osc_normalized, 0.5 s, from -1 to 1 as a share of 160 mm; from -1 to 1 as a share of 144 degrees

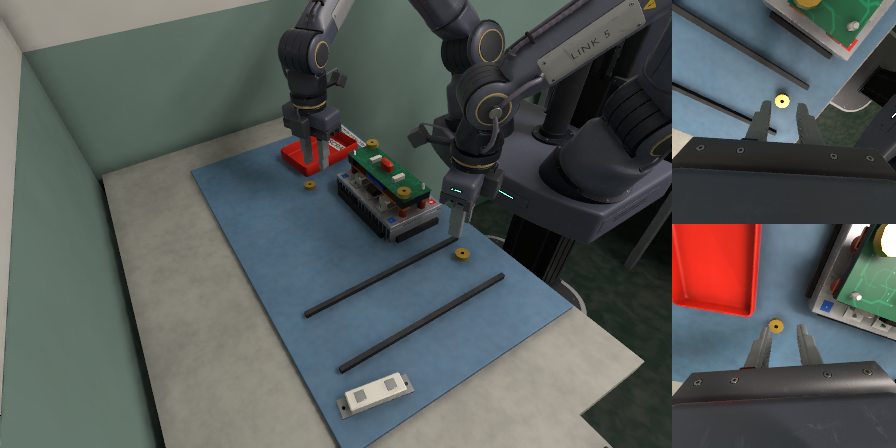R 500 -184 82, 0 0 -100, -38 92 0, 31. L 397 132 87, 0 0 -100, -91 -42 0, 31. Base. Camera 804 458 551, -34 -65 -68, -85 52 -6

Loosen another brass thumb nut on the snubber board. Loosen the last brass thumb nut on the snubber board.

[-0.283, 0.115, 0.212, -0.001, -0.002, -0.383, 0.44, 0.099, -0.259, 0.223, -0.001, 0.000, -0.385, 0.43, 0.000, 0.000, 0.000]
